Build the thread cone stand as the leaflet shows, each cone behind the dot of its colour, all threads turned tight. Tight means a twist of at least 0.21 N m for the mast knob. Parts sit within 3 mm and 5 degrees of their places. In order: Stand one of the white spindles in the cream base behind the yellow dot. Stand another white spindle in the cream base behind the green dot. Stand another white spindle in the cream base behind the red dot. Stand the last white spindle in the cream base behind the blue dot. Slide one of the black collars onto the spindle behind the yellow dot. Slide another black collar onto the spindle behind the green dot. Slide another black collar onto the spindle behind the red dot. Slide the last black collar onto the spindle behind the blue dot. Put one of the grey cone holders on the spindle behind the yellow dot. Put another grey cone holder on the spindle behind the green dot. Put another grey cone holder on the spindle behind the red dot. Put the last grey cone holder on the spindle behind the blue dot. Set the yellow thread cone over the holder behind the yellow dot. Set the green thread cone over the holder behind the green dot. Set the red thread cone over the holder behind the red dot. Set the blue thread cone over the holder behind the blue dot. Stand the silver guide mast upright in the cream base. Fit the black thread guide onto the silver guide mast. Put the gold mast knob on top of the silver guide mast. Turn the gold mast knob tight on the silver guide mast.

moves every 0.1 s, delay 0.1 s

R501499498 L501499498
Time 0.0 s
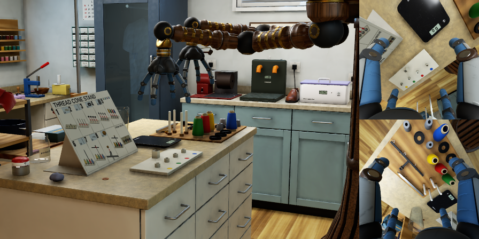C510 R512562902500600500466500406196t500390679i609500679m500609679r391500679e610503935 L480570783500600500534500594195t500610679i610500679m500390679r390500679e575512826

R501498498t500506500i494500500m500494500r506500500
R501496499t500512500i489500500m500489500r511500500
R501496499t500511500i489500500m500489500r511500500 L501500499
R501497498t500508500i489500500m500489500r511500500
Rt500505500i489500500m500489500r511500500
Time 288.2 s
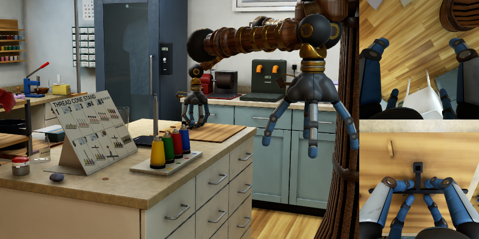C510 R518623922500600500593500538045t500468679i532500679m500532679r468500679e604493914 L582571569500600500518500598195t500610679i610500679m500390679r390500679e518511648

Rt500502500i497500500m500498500r503500500
Rt500505500i495500500m500495500r505500500
Ri495500500r505500500
R501499500t500505500i495500500m500495500r505500500
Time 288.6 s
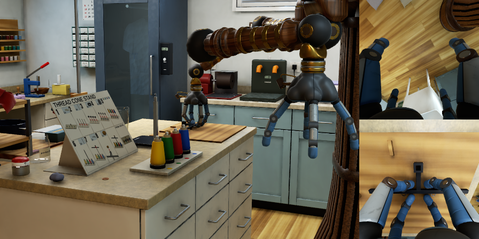C510 R518623922500600500593500538041t500470679i530500679m500530679r471500679e604493914 L582571569500600500518500598195t500610679i610500679m500390679r390500679e518511648

Rt500504500i495500500m500495500r505500500
Rt500504500i495500500m500495500r505500500
Rt500505500i494500500m500495500r505500500
Rt500505500i494500500m500495500r506500500
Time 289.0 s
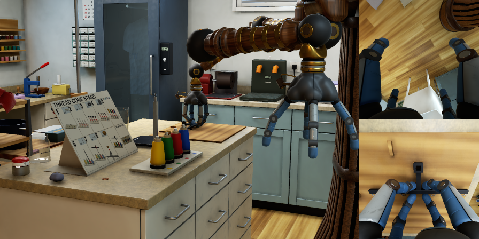C510 R518623922500600500593500538029t500476679i524500679m500524679r477500679e604493914 L582571569500600500518500598195t500610679i610500679m500390679r390500679e518511648

Rt500505500i494500500m500495500r506500500
Rt500499500i499500499m500494500r501500499
Rt500504498i492500496m500494497r507500496
Rt500512494i482500490m501485491r517499490
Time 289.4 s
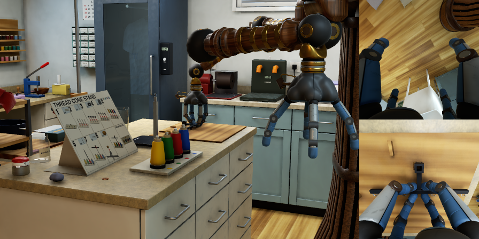C510 R518623922500600500593500538022t500479680i521500680m499520680r480500680e604493914 L582571569500600500518500598195t500610679i610500679m500390679r390500679e518511648

Rt500519489i474501484m501478485r524499485
Rt500518489i473500483m503478486r523497486
Ri473500483m505481488
Rr520494488
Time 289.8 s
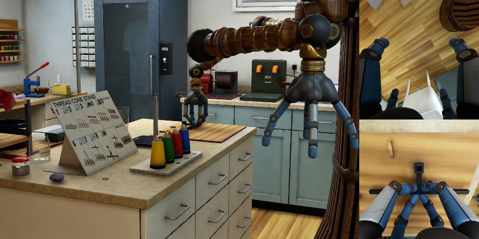C510 R518623922500600500593500538014t500481678i519500679m497515676r485503677e604493914 L582571569500600500518500598195t500610679i610500679m500390679r390500679e518511648

Ri474500484m506482489
Rm507482489r519493489
hold
R501498500i474500483r519492488
R501494500
R501487499i473500483m508482489r519491488
R500477495
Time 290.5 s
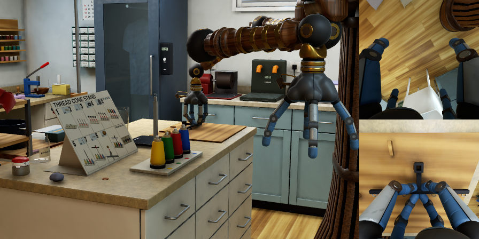C510 R518622922500600500593500538014t500481678i519500679m497515676r485503677e604493914 L582571569500600500518500598195t500610679i610500679m500390679r390500679e518511648

R499470490m509483490r518491489
R498470478
R496474464
R493477451t500518489m510484490r518490489
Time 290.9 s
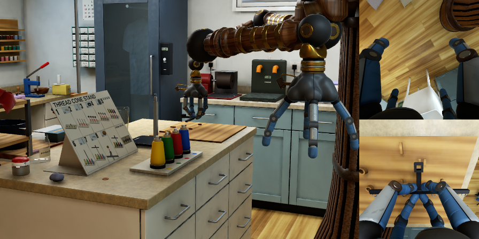C510 R517611917500600500593500538015t500481678i519499679m498515676r485502677e606484913 L582571569500600500518500598195t500610679i610500679m500390679r390500679e518511648

R492479443
R492480440i473501482m510485490r517489489e483485490
R492480440e487496494
R493480441m511485491r517488490e484496492
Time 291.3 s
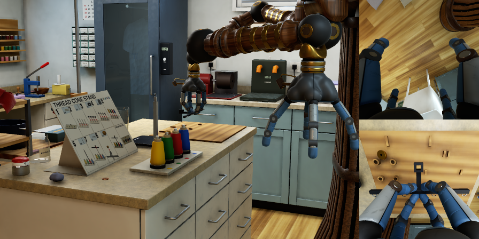C510 R514602893500600500593500538015t500481678i519499679m498515676r485502677e601474909 L582571569500600500518500598195t500610679i610500679m500390679r390500679e518511648

R493480441e479490488
R492480441
R492480440i472502482m511486491r516487490
R492480440e475501487
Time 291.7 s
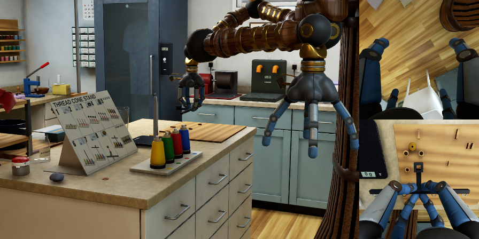C510 R511593867500600500593500538015t500481678i519499679m498515676r485502677e593469904 L582571569500600500518500598195t500610679i610500679m500390679r390500679e518511648

R492479441e476506488
R493481442m512487492e471502482
R493480441
R492480441
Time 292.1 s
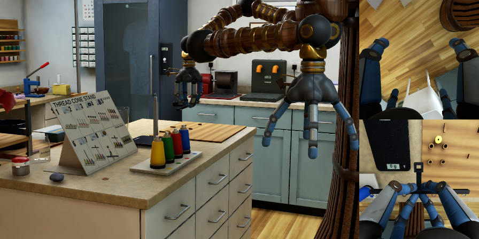C510 R507583837500600500593500538015t500481678i519499679m498515676r485502677e579466894 L582571568500600500518500598195t500610679i610500679m500390679r390500679e518511648

R493480441t500519488m513487492r515487491
R493480440e468507475
R493480441e469512476
R492480442e468506470
